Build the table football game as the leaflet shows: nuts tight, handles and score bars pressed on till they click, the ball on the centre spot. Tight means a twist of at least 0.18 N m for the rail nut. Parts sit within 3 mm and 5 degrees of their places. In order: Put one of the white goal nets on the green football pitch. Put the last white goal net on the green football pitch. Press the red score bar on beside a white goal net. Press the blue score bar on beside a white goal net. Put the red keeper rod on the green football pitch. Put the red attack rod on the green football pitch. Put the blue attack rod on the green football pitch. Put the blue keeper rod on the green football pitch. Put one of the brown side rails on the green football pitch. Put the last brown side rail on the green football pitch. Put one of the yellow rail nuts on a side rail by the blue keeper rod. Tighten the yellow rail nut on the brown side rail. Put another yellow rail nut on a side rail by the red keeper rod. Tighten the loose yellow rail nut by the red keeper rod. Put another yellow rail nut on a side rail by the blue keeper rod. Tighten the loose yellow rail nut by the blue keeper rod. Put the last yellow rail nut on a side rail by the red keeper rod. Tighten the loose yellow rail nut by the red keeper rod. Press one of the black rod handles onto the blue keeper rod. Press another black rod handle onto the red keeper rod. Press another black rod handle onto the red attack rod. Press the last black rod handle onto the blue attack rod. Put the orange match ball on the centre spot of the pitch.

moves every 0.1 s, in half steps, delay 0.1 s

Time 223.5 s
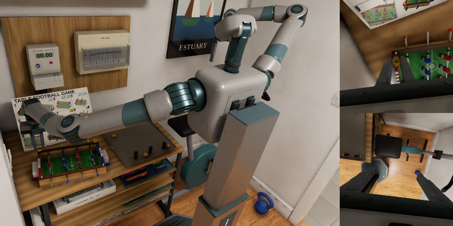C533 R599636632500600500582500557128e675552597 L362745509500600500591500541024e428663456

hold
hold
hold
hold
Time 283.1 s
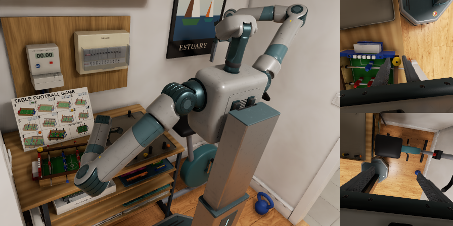C533 R599636632500600500582500557128e675552597 L447749498500600501564501423035e456684413

hold
L500500498
hold
hold
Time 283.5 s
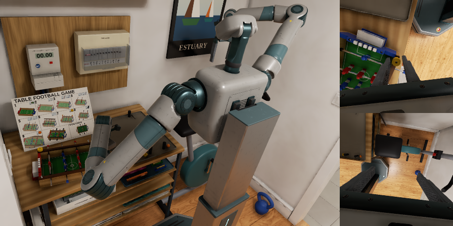C533 R599636632500600500582500557128e675552597 L447749498500600501581500442035e461689413

L500498498500500500465
hold
hold
hold
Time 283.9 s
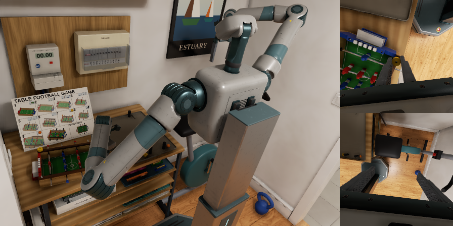C533 R599636632500600500582500557128e675552597 L447749498500600501581500442025e461689413

L502498500500520500500
L502498500500562502500
L502498500500604502500
L502498500500630502500
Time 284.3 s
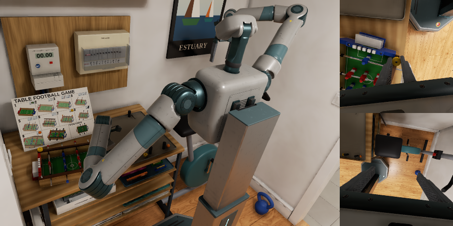C533 R599636632500600500582500557128e675552597 L447749498500600501569501428024e459688413

L502498500500640500500
L502498500500642500500
L500498500500644500500
L500498500500644502500
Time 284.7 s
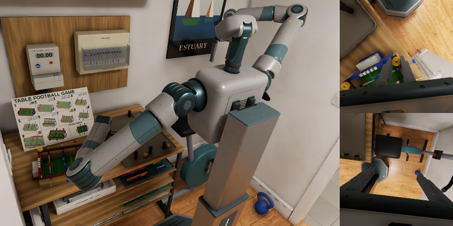C533 R599636632500600500582500557128e675551597 L447749497500600501498501400024e450676412

L500498500500644502500
L500498502500644502500
L500498502500644502500
L502498502500644502500
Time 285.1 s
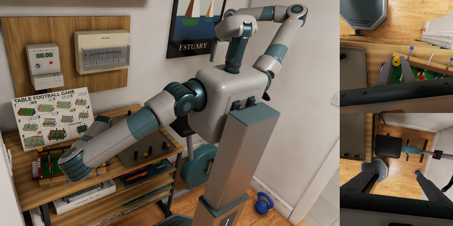C533 R599636632500600500582500557128e675552597 L447749497500600500426500433024e443667413

L502498502500644502500
L502498502500644502500
L502498502502644502500
L502498502502644502500
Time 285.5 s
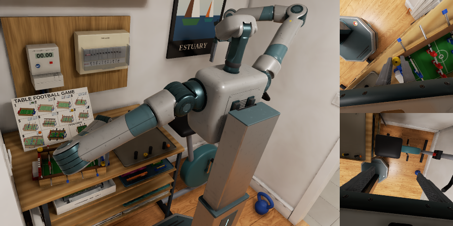C533 R599636632500600500582500557128e675551597 L447750497500600500400500509024e439661415

L502498502502644502500
L504498501500644502500
L504496501500644502500
L504496501500644502500
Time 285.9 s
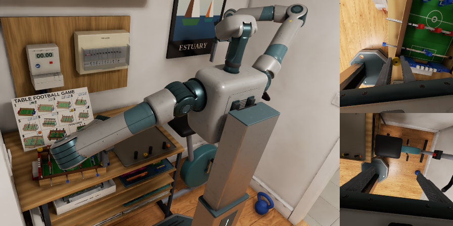C533 R599636632500600500582500557128e675552597 L447750497500600500438500578024e436657417

L504496501502644500500
L504496501502644500500
L504496501500644500500
L504496501500644500500
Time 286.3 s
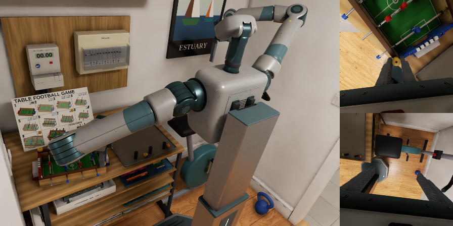C533 R599636632500600500582500557128e675552597 L447750497500600500504500600024e435654418

L504496499500642500500
L504496499500644500500
L504496499500622500500
L504496499500580500500
